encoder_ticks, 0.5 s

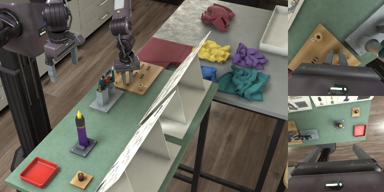R joints 164 36 -146 101 -84 51 128, 442 -289 328, 0 0 -100, 0 -100 0, 110. L joints 114 19 -128 101 -58 16 119, 474 90 33, 0 1 -100, -76 -65 -1, 19. Torso joints 751. Base. Camera 1134 -1083 1047, -34 69 -63, 90 44 0
3909,2456,392,3193,1088,2630,3509,110,3342,2264,595,3192,1394,2236,3405,19,751,0,0,2048

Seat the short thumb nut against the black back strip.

3910,2457,392,3194,1088,2630,3509,110,3366,2273,610,3203,1374,2254,3405,22,751,0,0,2048
